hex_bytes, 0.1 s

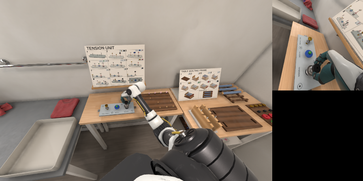R -77 597 504, 0 100 0, -90 0 44, 25, tips 14 27 124, 25 66 125, 6 67 125, -10 40 63, -21 39 57. Base. Head -37 41. Camera 1483, 1 67 74, 100 -1 0

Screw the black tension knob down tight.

8008008008077FEA46E5480080080080080080080080080080080080080180D7E9800800800800800
